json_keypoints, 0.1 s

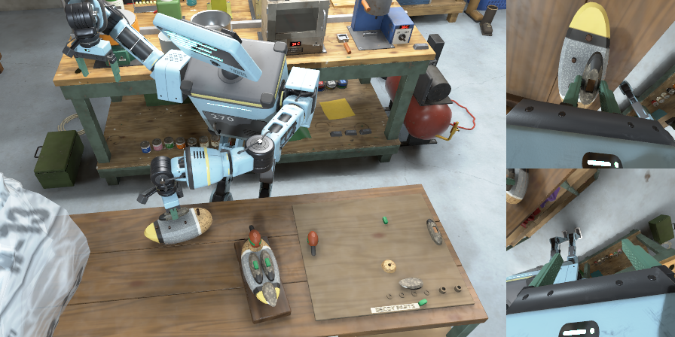R 308 -392 444, 0 0 -100, 0 -100 0, 110. L 551 -87 103, 0 0 -100, -79 -61 0, 33. Base. Camera 1264 416 1221, -65 -19 -74, -27 96 -1
{"right": {"points": [308.0, -392.2, 564.2, 307.7, -327.1, 444.3, 307.9, -457.1, 444.2]}, "left": {"points": [550.9, -87.1, 223.3, 529.8, -102.5, 103.3, 571.4, -70.5, 103.4]}, "base": [0.0, 0.0, 0.000]}

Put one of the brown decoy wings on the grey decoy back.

{"right": {"points": [308.0, -392.2, 564.4, 307.7, -327.1, 444.5, 307.9, -457.1, 444.4]}, "left": {"points": [550.6, -87.0, 221.8, 533.6, -99.5, 101.8, 567.6, -73.4, 101.9]}}
